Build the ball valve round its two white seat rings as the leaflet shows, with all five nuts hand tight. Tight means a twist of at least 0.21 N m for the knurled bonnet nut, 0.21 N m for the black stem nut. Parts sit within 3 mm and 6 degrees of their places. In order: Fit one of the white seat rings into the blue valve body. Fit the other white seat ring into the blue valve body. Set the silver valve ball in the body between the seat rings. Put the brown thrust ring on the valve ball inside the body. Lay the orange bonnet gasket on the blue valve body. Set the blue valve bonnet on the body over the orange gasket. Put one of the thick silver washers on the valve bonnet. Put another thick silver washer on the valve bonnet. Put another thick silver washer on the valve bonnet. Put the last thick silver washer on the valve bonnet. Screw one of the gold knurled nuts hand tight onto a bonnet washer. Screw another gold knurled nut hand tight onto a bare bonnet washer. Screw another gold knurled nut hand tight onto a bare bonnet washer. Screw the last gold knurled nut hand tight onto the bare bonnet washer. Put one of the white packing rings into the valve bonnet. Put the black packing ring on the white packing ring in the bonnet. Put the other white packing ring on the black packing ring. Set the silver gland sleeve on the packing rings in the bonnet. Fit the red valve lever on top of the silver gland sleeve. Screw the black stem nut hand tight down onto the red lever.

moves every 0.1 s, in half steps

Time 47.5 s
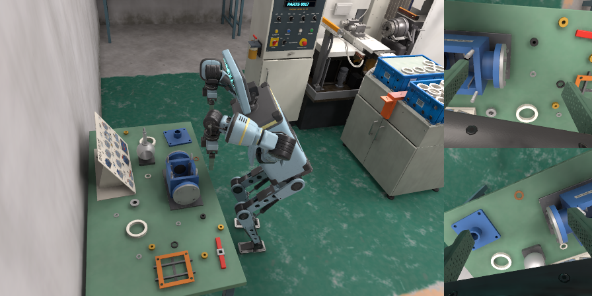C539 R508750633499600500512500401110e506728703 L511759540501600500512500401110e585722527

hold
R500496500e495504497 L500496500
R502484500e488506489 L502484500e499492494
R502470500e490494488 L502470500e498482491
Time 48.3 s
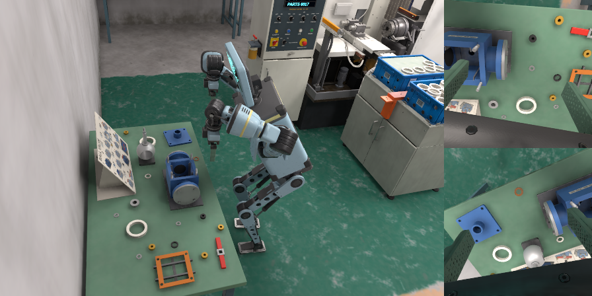C539 R509737633498600500512500401110e506721701 L512745540500600500512500401110e585714526

R498458500e508458500 L500458500e500460502
R498458500e508458500 L500458500e500460502
R500460500e508460502 L500460500e500462500
R502460500e508460502 L500460500e500460500
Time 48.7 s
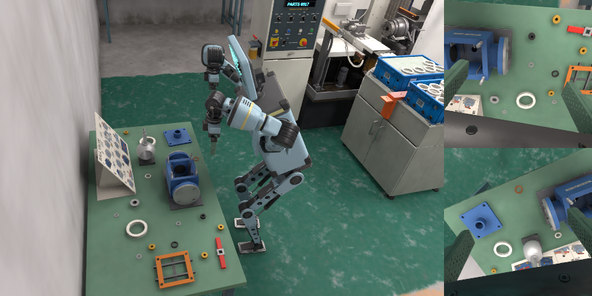C539 R509727633499600500512500401110e508711700 L512736540500600500512500401110e584705526

R500460500e508460502 L500460500e502458500
R498460500e506460499 L500460500e502458502
R498464500e506462501 L498464500e500460500
R498474500e503466505 L498474500e498462498
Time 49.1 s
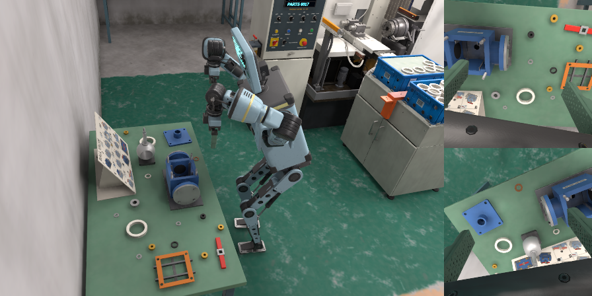C539 R509719633499600500512500401110e510703701 L512728540500600500512500401110e585696526

R496488499500500498500e499478504 L496488499500500498500e497472495
R496500501 L496500499e495490497
hold
hold
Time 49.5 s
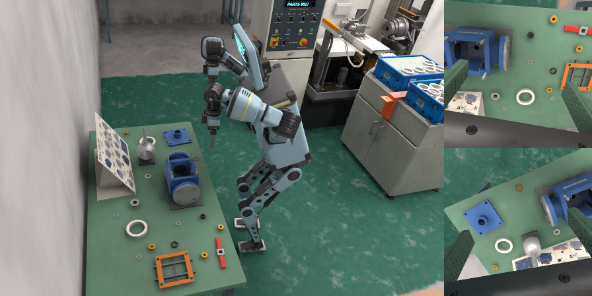C539 R508719633500600500512500401110e509700701 L511728539501600500512500401110e584693526

hold
hold
B501502501
B505506504
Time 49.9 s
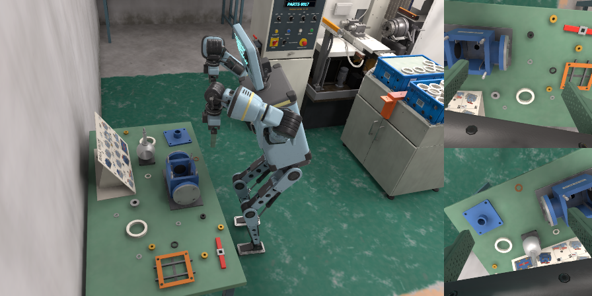C539 R508718633500600500512500401110e509700701 L511727539501600500512500401110e584693525

B510512508
B515519513
B519525517
B522530519
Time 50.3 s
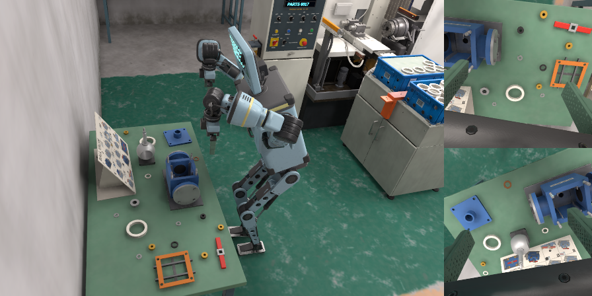C539 R503718619500600500516500401110e502700689 L510727525501600500516500401110e584693517

B524533521
B525534523
L500500500 B525534523
B524533522
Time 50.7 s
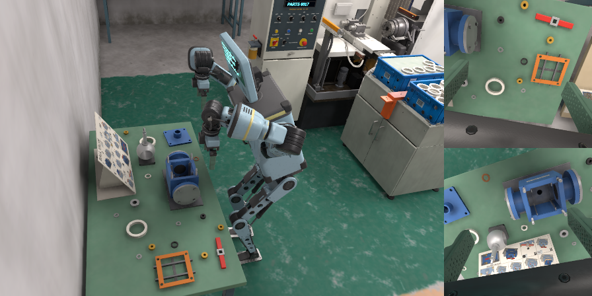C539 R496719596500600500523500403110e491700666 L510727503501600501523500403110e584693500

B522530520
B520526517
B516521514
B512516511
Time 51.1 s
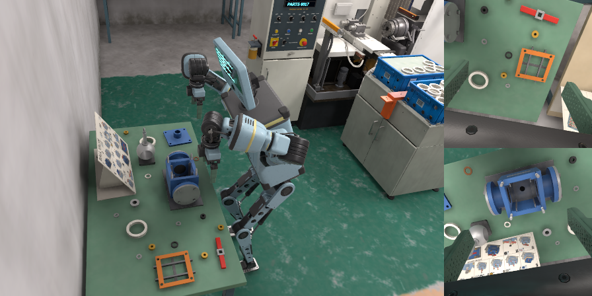C539 R492719578500600500528500404110e483700648 L510728487501600501528501404110e585693486

B507509507
hold
hold
hold
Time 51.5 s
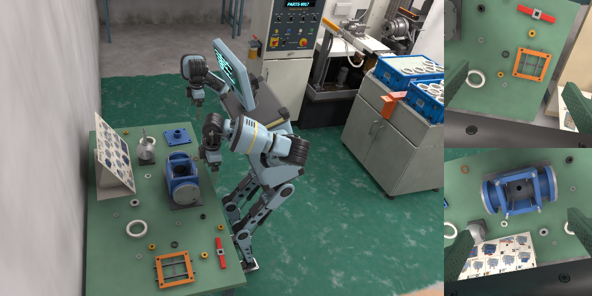C539 R492718577500600500529500404110e481700644 L511727485501600501529500404110e585693484

hold
hold
hold
R500500500
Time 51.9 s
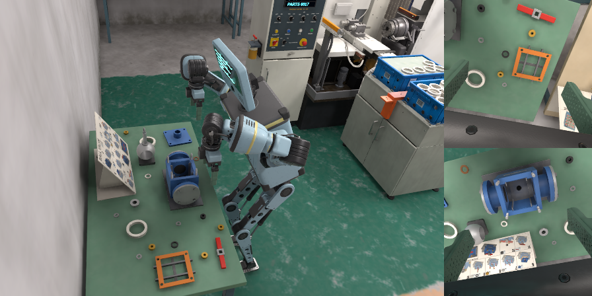C539 R492718577500600500529500404110e481700644 L511727485501600501529500404110e585693484

hold
hold
hold
E499504
E496524
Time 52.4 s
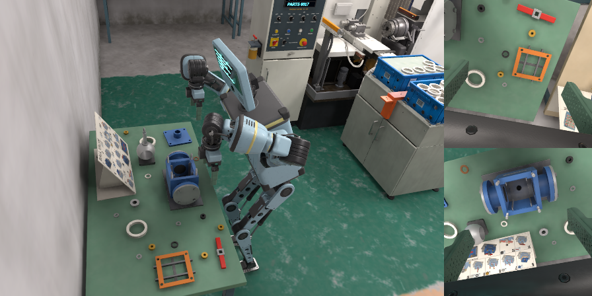C539 R492718576500600500529500404110e481700644 L511727485501600501529500404110e585693484

E492552
E488577
E487583
E489566
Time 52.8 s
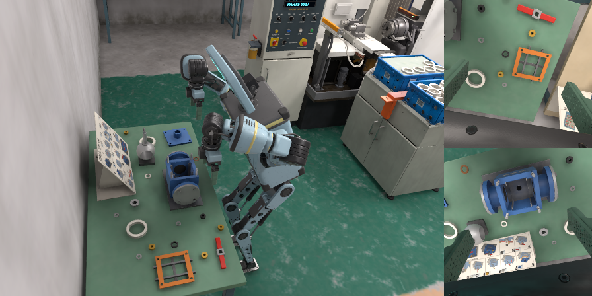C539 R492718577500600500529500404110e481700644 L511727485501600501529500404110e585693484

hold
hold
hold
hold
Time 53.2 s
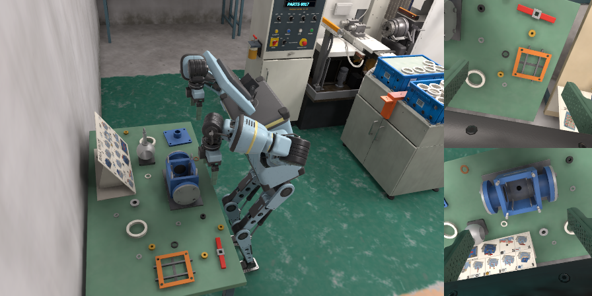C539 R492718577500600500529500404110e481700644 L511727485501600501529500404110e585693484

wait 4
L503500499
L506502495502496501500
L509504490501494503500
L513504485501494503500
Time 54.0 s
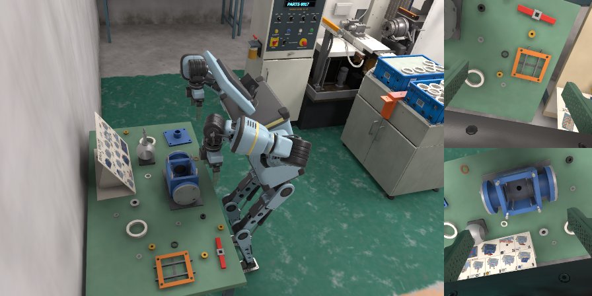C539 R492718577500600500529500404110e481700644 L512728484500600501531501405110e587694483

L517506485503492503500e523510495
L520508483505488504500e527512494
L523510480505486504500e530516491
L526514479505486506500e533522487
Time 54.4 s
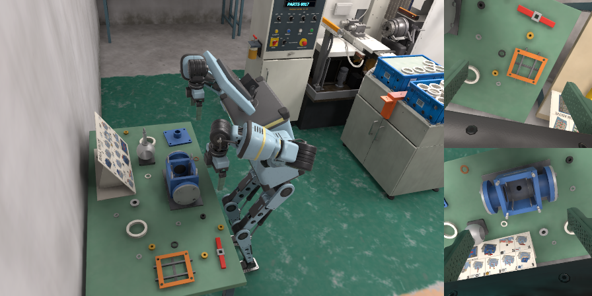C539 R492718577500600500529500404110e481700644 L516729480497600504539505408110e592696481

L527518479506486506500e536528486
L527520479509486505500e534530485
L527524479511484505500e534534484
L525530481511484505500e535540482
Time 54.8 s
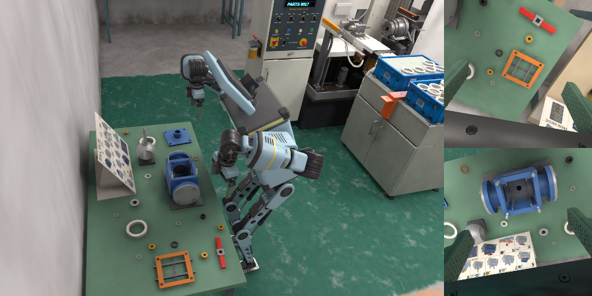C539 R492718577500600500529500404110e481700644 L522734476491599510549513414110e600704478

L523534486513484506500e533544483
L519538491515486505500e531550482
L516542495515488505500e525554481
L510544501515488505500e521558479
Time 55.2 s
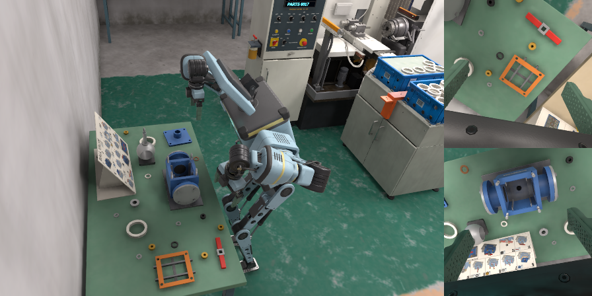C539 R492718577500600500529500404110e481700644 L527742473486597519557524421110e607715474

L504544508515490505500e515560479
L497546516517492505500e507562479
L489546522518496503500e500562479
L483544528516498503500e488560479
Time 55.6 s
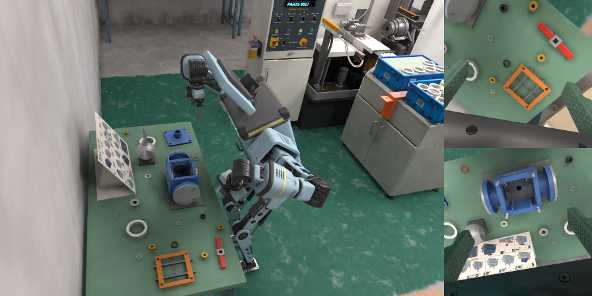C539 R492718577500600500529500404110e481700644 L526752477480593531560536429110e609728469

L480542531516500503500e485562481
L478538531514504502500e476556482
L474532530510506501500e470552482
L472530529509508499500e463546484
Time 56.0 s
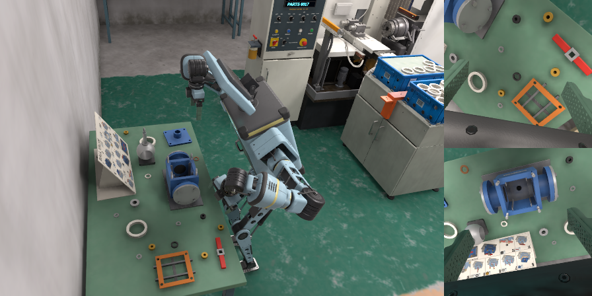C539 R492718577500600500529500404110e481700644 L521761483480589540558544432110e604741465

L468526530506510500500e458538487
L467526532504510499500e456534488
Re500500500 L466518533503512499500e451524489
L466514535501514498500e449516490
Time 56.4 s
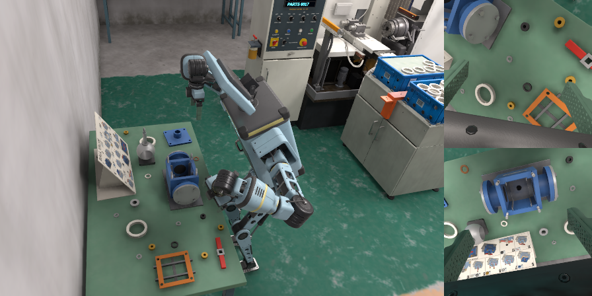C539 R492718577499600500529500404110e481700644 L514766490484588545554546429110e595748462

L460512542496516499500e438510491
L462508542494514498500e441500494
L467506540492514498500e444496497
L472502537490514499500e446490500
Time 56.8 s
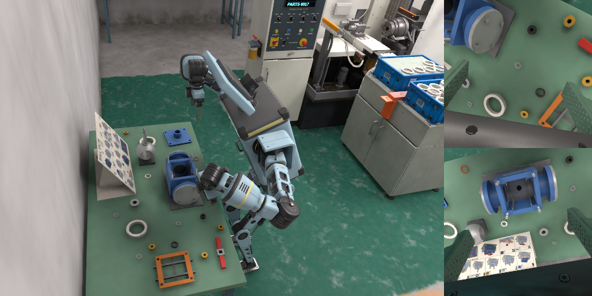C539 R492719577500600500529500404110e481700644 L507768498490589544547543423110e581749461

L474500536488514498500e451480502
L475498532486512498500e448476505
L476496528484512497500e455474505
L480496525484510499500e460472506
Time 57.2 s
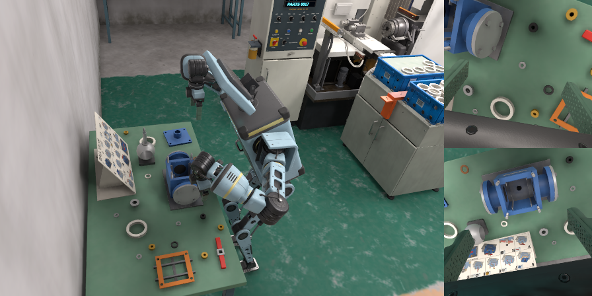C539 R492718577500600500529500404110e481700644 L501768506496594535539534414110e570744462

L482494524484508499500e464468508
L485494521484508499500e466466508
Re500502500 L487494515484508499500e472466510
L488494511484506499500e476466511
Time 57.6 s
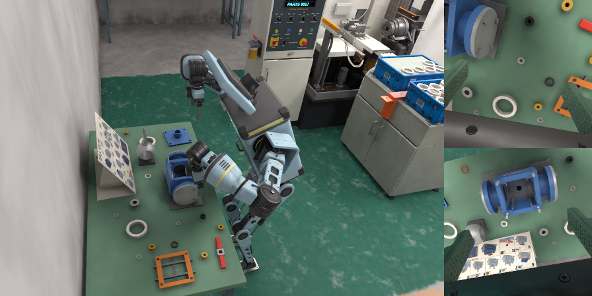C539 R492719577500600500529500404110e481700644 L497767511499598521532520408110e563737464

L491492510484504499500e475466513
L491492508485504500500e479468512
L492492504485502500500e486470510
L495492503487502500500e488472511
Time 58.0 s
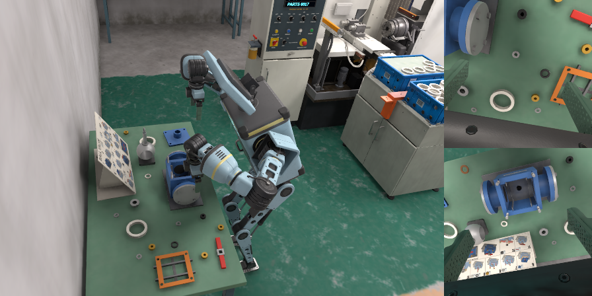C539 R492718577500600500529500404110e481700644 L495765512500600509530509405110e558730467

L497494501489502501500e491478510
L496494501490502499500
L496494499492500500500e494484506
L498498499496500501500e501486504
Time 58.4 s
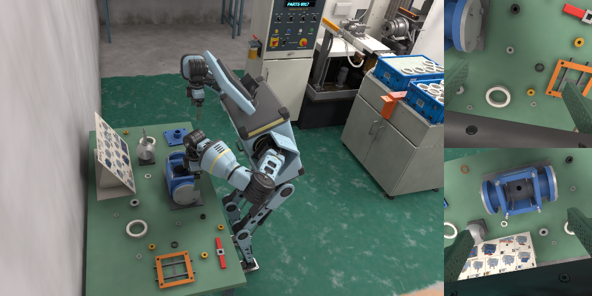C539 R492718577500600500529500404110e481700644 L494764512500600502529501404110e556726468

L500498500497500501500
L500500500498500499500
hold
hold
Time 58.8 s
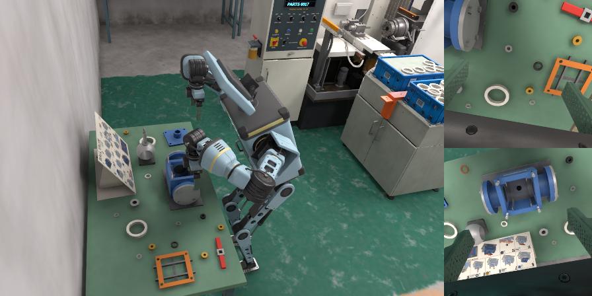C539 R492718577500600500529500404110e481700644 L494764513500600500529500404110e556724469

hold
L483496493500498500460
L464498487500496500460
L445528481500494500460
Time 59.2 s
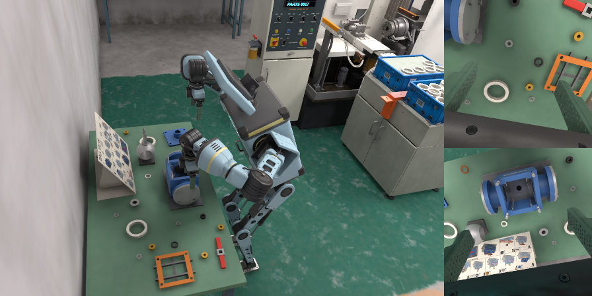C539 R492718577499600500529500404110e481700644 L489764511500600500531500405084e554724470

L430560476500492500460
L423572472499490502460e457522512
L424574470499490502473e453522515
L425574472499490502500e453524517
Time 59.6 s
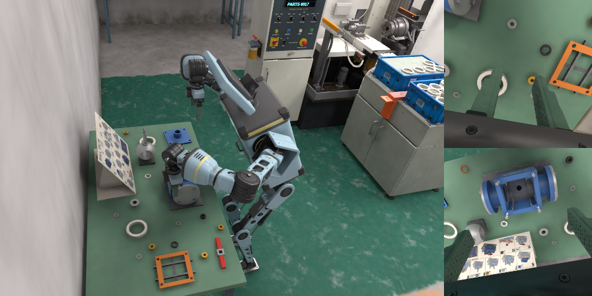C539 R492718576500600500529500404110e481700644 L474778505500600500537500407036e544729472

L425574472499490502500e450526520
L423574472499492502500e446532525
L423574472499492502500e442534530
L423574472499490502500e441536536
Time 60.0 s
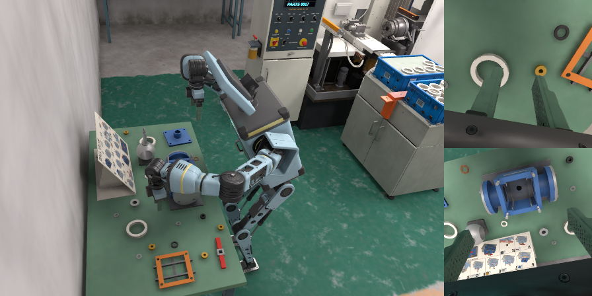C539 R492718576499600500529500404110e481700644 L456796498500600500544500410036e532736478

L425574472499490502500e439540542
L434584475497492501500e443548543
L445584481499492502500e456546541
L466574487499492502500
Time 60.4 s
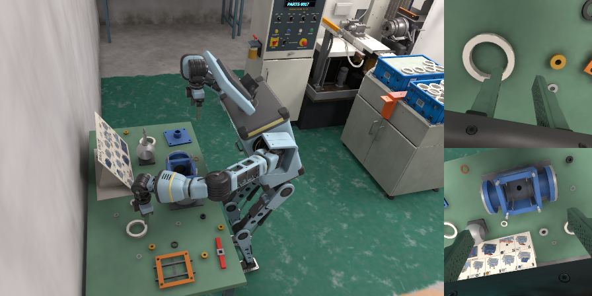C539 R492718577500600500529500404110e481700644 L443814494501600501550500413036e520745487

L485558493
L494532498499498502500
L498510499
hold
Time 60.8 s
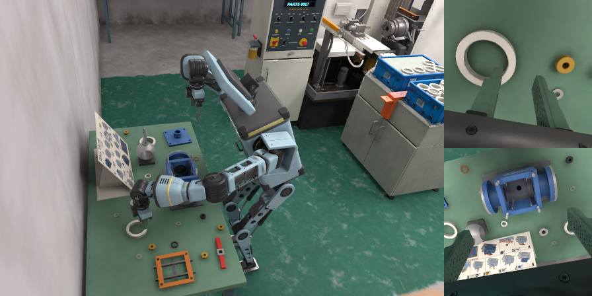C539 R492718577500600500529500404110e481700644 L442820493500600500551500414036e518750490

hold
L490528497
L478556495
L474572496
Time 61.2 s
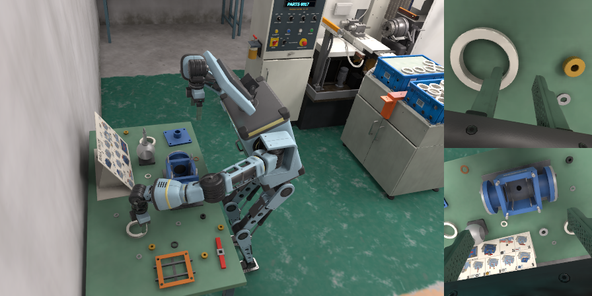C539 R492718577500600500529500404110e481700644 L439828493500600501551500414036e515754493

L477570495
L486562498497500501500
L496546501
L500524500
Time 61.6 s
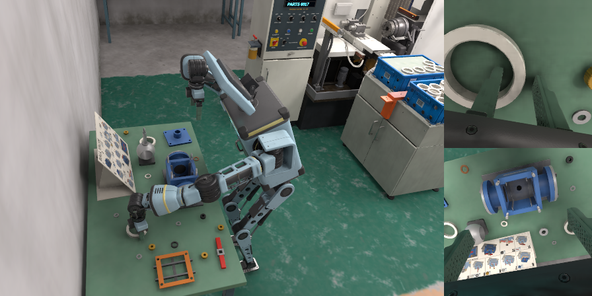C539 R492718577500600500529500404110e481700644 L437840493500600500551500414036e511763501

L501508498
hold
L500500500500500500464
hold
hold
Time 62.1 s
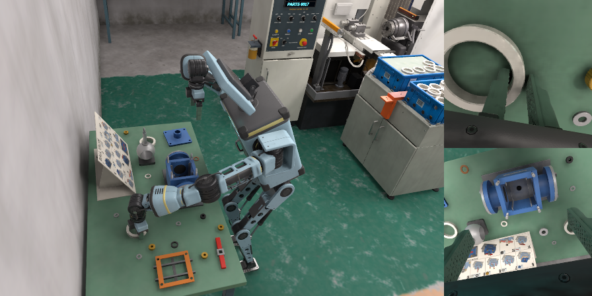C539 R492718577500600500529500404110e481700644 L437840492500600500551500414014e511764501

hold
hold
hold
R488494492492500498460e501494509 L501472503504500501500
R474492481483500495460e500492519 L504444508510502503500
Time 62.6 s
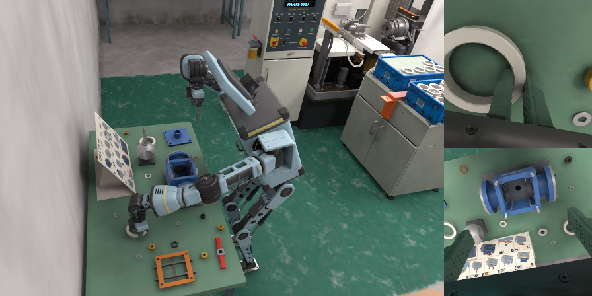C539 R491718576500600498529498404110e481700644 L437838493499600501551501414013e511763500

R462514473475500492460e481514526 L515426526519506506500e534452444
R451546468473500494460 L529424547527510508500e547454431
R444560464469500492460 L536420558531510510500e562460429
R443562461468502490473 L545420564532512510500e560472437
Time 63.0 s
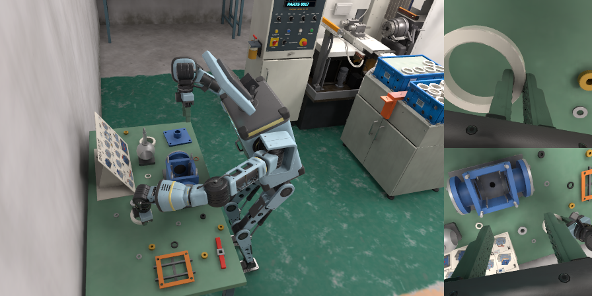C539 R482724570505598481528480406059e475707650 L441824500495599515546516413013e521753486

R443562461468500490500 L546416567534512511500e561478446
R443562461467500492500e460582521 L546416569534512513500e559484453
R440562462467500492500 L546418569534510513500e554490460
R442564463468500490500 L544416566534510513500e555494465
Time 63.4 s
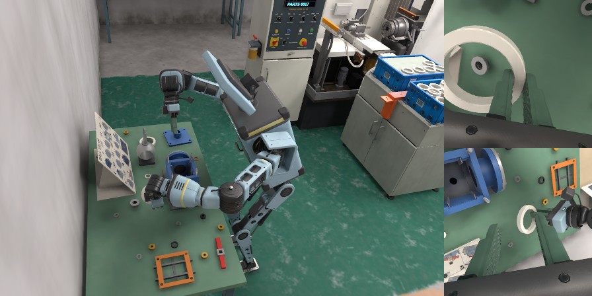C539 R468739560513588454525452416040e466724655 L452804516487590541535543417013e535749475

R451568468468502490500 L544416566533510515500e547496471
R464572474469502492500 L546416567533510515500e546498475
R480562483475500494500 L542420561531510514500e545498478
R492548491481500494500 L536432551526508512500
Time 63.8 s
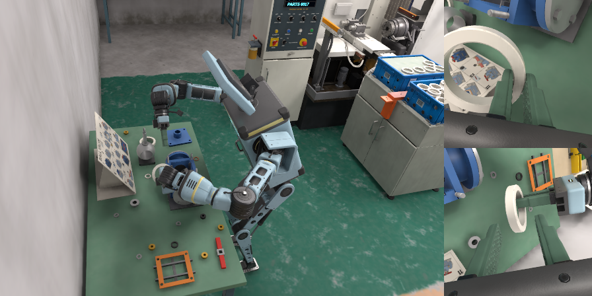C539 R459754554519574436521433429040e462741660 L462785530482576562523565427013e545748469

R497530497489500496500 L523460532517504507500
L508484513
hold
hold
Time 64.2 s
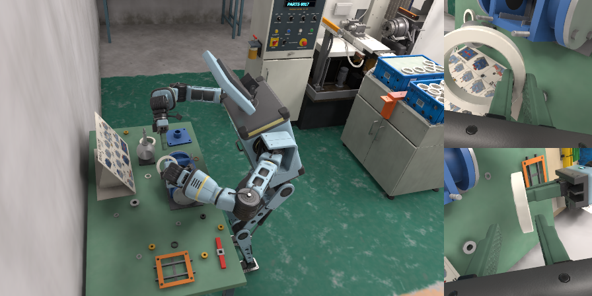C539 R459758554520571432520429432040e462746662 L465780534481571568520570432013e547748468

R504510480501502498500
R508520463501504498500
R509526459
R508524469
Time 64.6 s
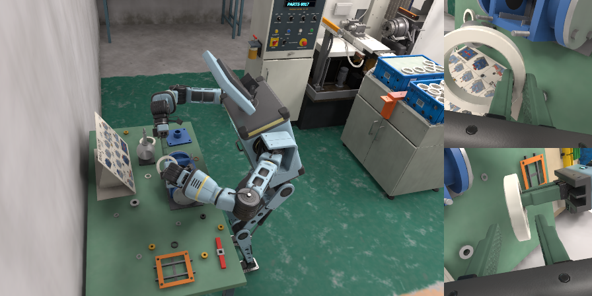C539 R460761547519571432518429432040e462747657 L465780534481571568520570432013e547748468

R505516485
hold
hold
R500500500500500500460
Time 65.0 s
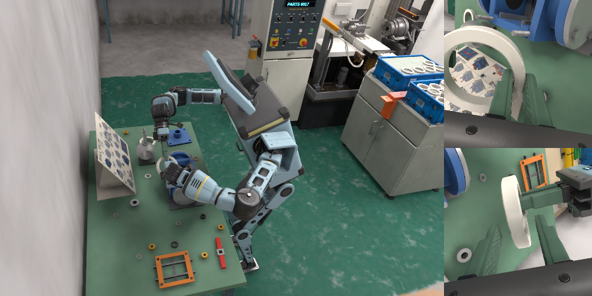C539 R461763545519571432518429432040e462748656 L465780534481571568520570432013e547748468

hold
hold
hold
hold
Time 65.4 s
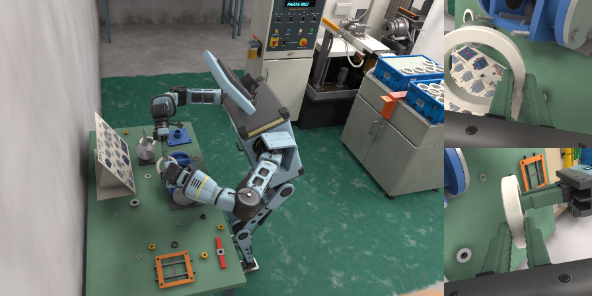C539 R461763545519571432518429432016e462748656 L465780534481571568520570432013e547748468

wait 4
L500500500499500502520
hold
hold
hold
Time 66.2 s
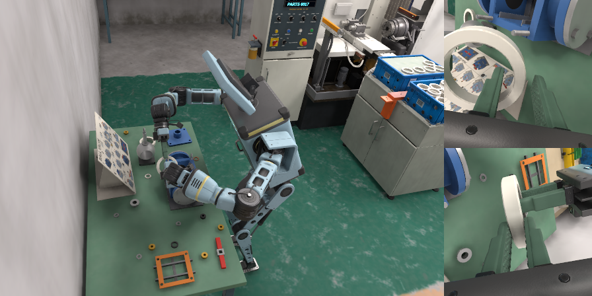C539 R461764545519571432518429431016e462748656 L465780534480571567519570432033e548748468

R502496501 L501498496
R503486505508500502500 L506482481
R506478514515500505500 L510466468492500498500
R518488531523498507500 L511476466464500489500
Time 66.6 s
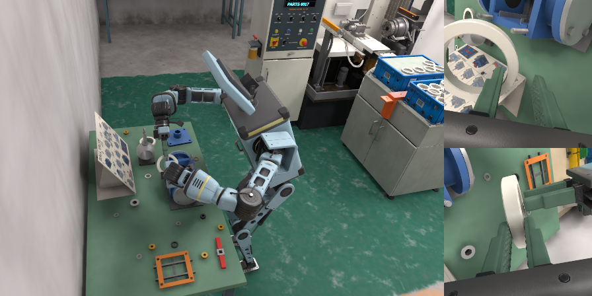C539 R461761547518575436519434427016e462744655 L466776530480573566520569430033e549746467

R527506548529498509500 L509494471433500479500
R530516558533500508500 L508498475422500475500e439426540
R530520558533500508500 L506496475423500478500e439428546
R531520556533500508500e503480505 L507498479438500483500e451446543
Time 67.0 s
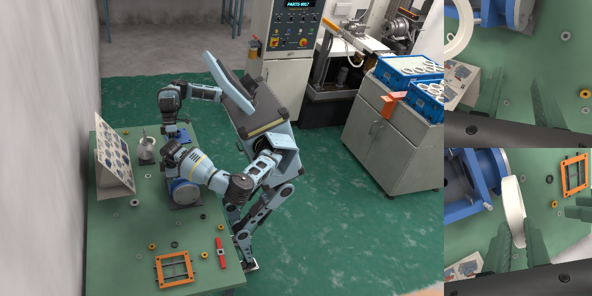C539 R468764558513589456523455414016e463737657 L468775524494598520527520406033e538733475

R531518554531498510500e505470506 L504500489457500489500e464462535
R531530554533498508500 L502506494479500493500
R526528550532500510500
R522542543533500508500 L501500498498500499500
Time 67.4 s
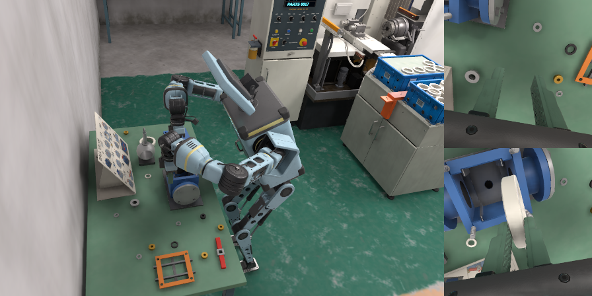C539 R474770570505598479526479406016e464731657 L468775522499600501528501404033e533728479

R515548532531498508500 L500500500
R509542519525498506500
R503532511517500505500
R501516504510500503500
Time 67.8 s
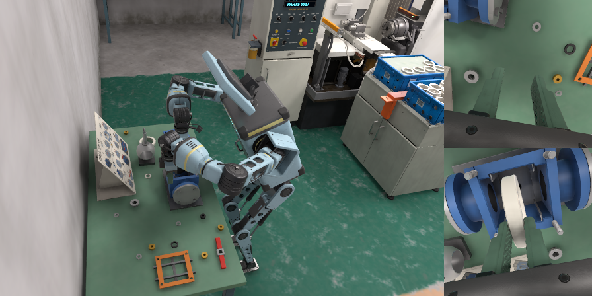C539 R476779575500600499527499404016e465731652 L468775522500600500528500404033e533728480

R500504500
hold
hold
R491502522
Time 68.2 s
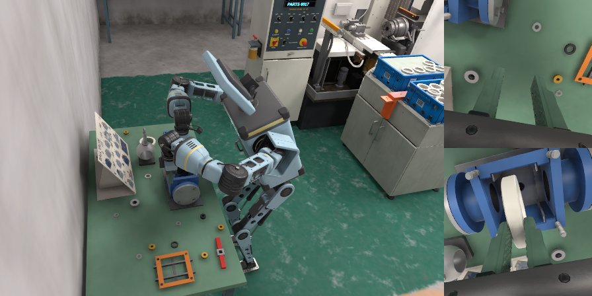C539 R476780575500600500528500404016e465731651 L468775522500600500528500404033e533728480

R484504543
R483504549
R484502543
R490500524
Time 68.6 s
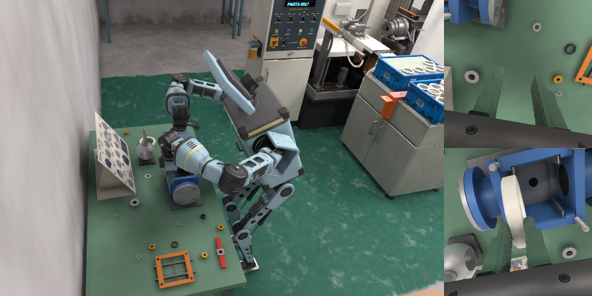C539 R473781585500600500528500404016e463733661 L468775522500600500527500404033e533728480

R498504508
R500522500
R500540500e497512501
R500550500
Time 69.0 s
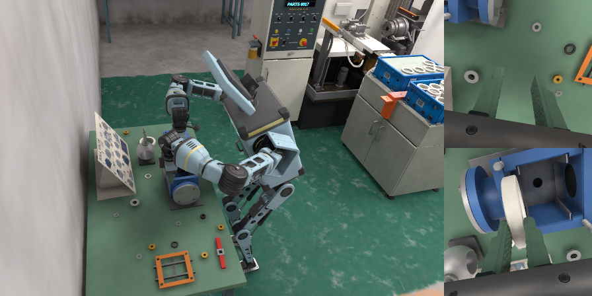C539 R472785586500600500528500404016e463735662 L468775522500600500528500404033e533728480

R500550500
R502548501
R502542501
R500538500
